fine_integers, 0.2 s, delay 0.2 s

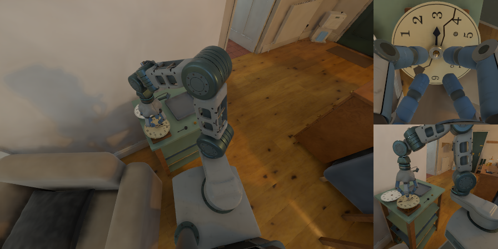R 451 248 132, 0 0 -100, -90 43 0, 34, tips 0 -26 157, 26 0 157, 0 26 157, -26 0 157. Base. Camera 10 151 712, 55 -10 -83, -17 -98 0
45071,24818,13176,-16822,26496,23,3355,0,-2622,15749,2608,0,15731,0,2633,15700,-2597,0,15688,0,0,0

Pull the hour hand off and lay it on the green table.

45056,24832,9381,-16828,26494,24,3324,0,-2615,15751,2679,0,15735,0,2644,15696,-2651,0,15692,3,0,-1
